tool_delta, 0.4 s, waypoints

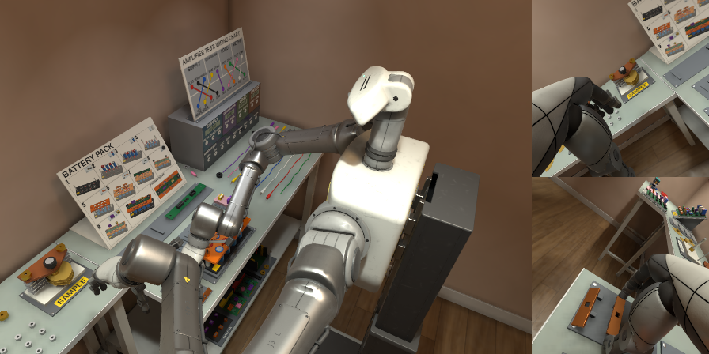R -170 996 700, -1 100 -2, -51 -2 -86, 37, tips 12 13 134, 16 85 136, 7 47 80, -11 44 71. L -274 765 521, 0 100 0, 89 0 -46, 104, tips 9 10 133, 25 -112 135, 7 -113 135, -11 -113 131. Base. Camera 1013, 3 62 79, 100 -5 0

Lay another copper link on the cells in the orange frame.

R500501488501500500484t500508500i500494500m500500495r500500495 L500500500500500500500 B500501500
